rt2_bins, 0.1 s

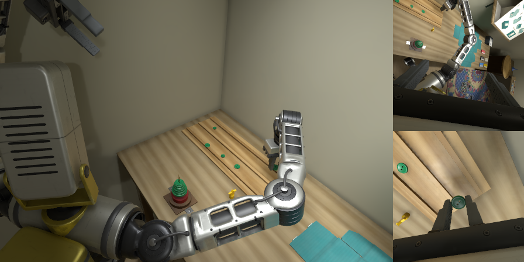R 481 -480 82, 1 0 -100, 47 -88 0, 27. L 226 -44 581, 1 -71 -70, -54 -60 59, 110. Base. Camera -180 -378 754, 73 22 -64, 29 -96 0

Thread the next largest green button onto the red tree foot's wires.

0 119 143 133 128 128 142 207 128 128 128 128 128 128 0 128 128 128
